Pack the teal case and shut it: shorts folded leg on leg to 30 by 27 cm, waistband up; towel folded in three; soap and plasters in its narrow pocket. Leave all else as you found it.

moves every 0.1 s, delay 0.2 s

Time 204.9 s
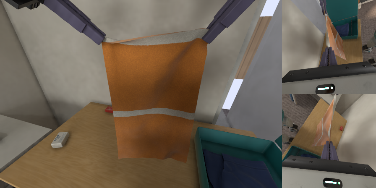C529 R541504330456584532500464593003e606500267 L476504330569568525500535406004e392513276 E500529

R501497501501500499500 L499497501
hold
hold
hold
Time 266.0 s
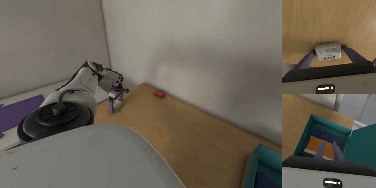C535 R648581257520593532585500447032e598525170 L452650423484599506462500408122e451548354 E563534

hold
L500500500500500500494
hold
L500500500500500500494
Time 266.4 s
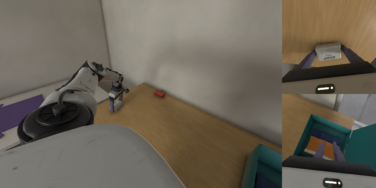C535 R648581257520593532585500447032e598525170 L452650423484599506462500408110e451548354 E563534

hold
L500500500500500500494
hold
L500500500500500500494
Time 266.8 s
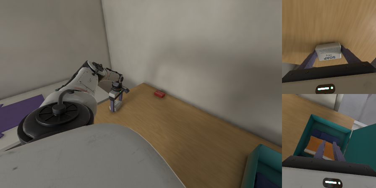C535 R648581257520593532585500447032e598525170 L452650423484599506462500408098e451548354 E563534

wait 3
L500486500
L501472499
L502463496
L504461494499499500500
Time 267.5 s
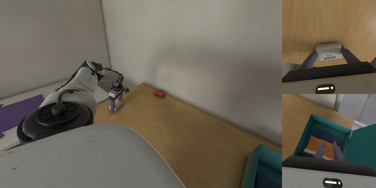C535 R648581257520593532585500447032e598525170 L452648423484598507461500408095e449546353 E563534

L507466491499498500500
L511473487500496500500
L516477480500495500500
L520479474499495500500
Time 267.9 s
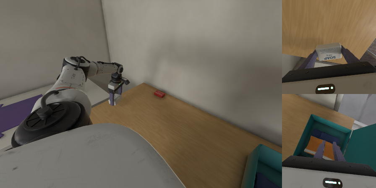C535 R648581257520593532585500447032e598525170 L454632421484599506463500407095e438542350 E563534

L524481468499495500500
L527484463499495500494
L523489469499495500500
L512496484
